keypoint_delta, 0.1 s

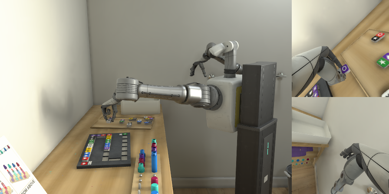R 402 288 2189, 0 100 0, -72 0 70, 104, tips 9 -10 133, 25 112 135, 7 113 135, -11 113 131. L -235 481 1662, -1 100 0, 96 1 -27, 10, tips 16 -32 134, 16 -68 136, 7 -48 68, -11 -46 60. Base. Camera 1349, 0 20 98, 100 2 0

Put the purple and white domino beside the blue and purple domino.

R500500500500501500500500500 L504501431492499503511500495t501485496i502514495m500500500r500500500 B500500500
